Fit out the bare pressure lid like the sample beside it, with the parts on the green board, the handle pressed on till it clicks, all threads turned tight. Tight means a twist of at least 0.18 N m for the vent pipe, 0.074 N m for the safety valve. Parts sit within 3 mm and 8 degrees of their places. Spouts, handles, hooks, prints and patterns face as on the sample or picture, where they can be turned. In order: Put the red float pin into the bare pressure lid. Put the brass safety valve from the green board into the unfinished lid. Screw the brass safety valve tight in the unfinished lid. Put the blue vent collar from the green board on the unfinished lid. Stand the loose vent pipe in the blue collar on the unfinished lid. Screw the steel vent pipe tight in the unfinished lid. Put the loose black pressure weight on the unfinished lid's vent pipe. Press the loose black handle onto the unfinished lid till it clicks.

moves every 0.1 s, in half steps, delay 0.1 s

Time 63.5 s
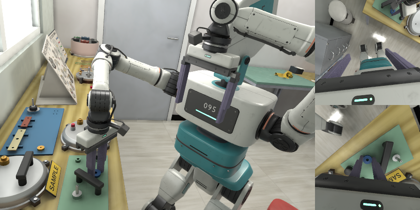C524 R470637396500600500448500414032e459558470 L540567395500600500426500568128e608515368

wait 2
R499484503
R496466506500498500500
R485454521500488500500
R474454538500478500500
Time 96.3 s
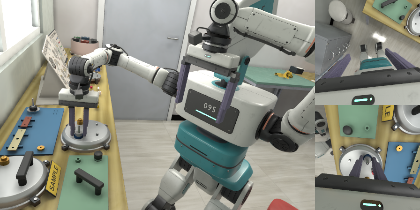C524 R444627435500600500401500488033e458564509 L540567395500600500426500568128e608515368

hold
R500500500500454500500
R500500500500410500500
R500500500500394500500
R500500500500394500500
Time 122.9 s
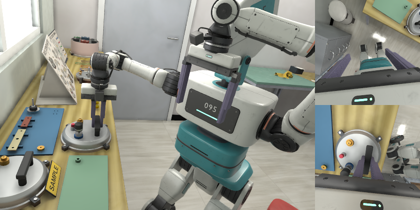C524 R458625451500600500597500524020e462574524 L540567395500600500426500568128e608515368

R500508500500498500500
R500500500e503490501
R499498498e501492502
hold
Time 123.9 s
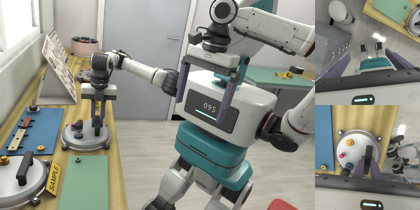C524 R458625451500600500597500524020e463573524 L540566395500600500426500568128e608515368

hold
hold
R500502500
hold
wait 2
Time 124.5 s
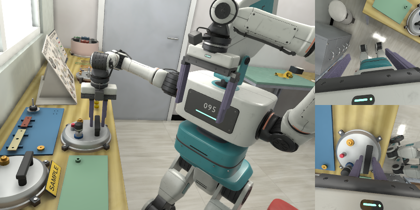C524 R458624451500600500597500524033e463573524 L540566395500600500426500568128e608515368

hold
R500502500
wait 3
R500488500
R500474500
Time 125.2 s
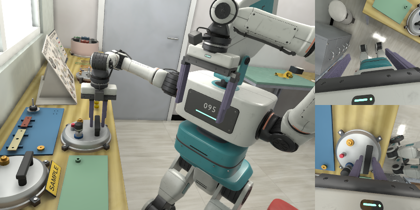C524 R458625451500600500597500524033e463573524 L540566395500600500426500568128e608515368

R500456500
R503442501
R513432501
R524432501
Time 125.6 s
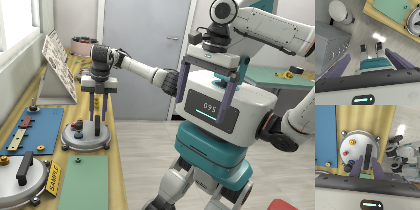C524 R458616451500600500597500524033e462571523 L540566395500600500426500568128e608515368

R532442500
R533456502
R529470502
R522480502
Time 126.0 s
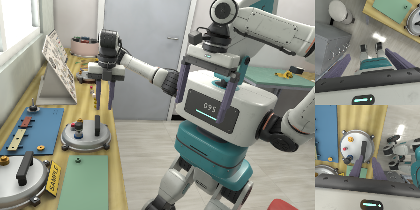C524 R464603451500600500597500524033e461567520 L540567395500600500426500568128e608515368

R513488501
R508492499
hold
hold
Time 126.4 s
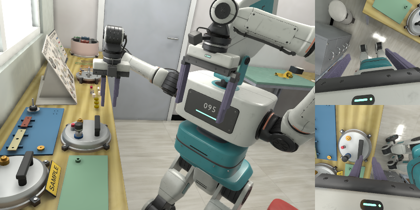C524 R467600451500600500597500524033e461565519 L540567395500600500426500568128e608515368

hold
hold
hold
hold
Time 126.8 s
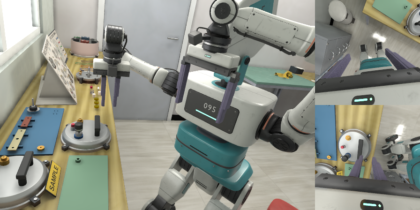C524 R468600451500600500597500524033e461565519 L540567395500600500426500568128e608515368

hold
hold
hold
hold
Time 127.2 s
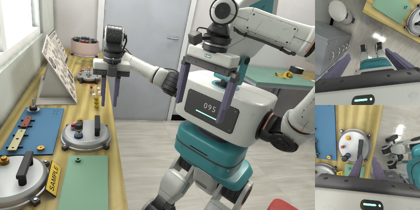C524 R468600451500600500597500524033e461565519 L540567395500600500426500568128e608515368

done
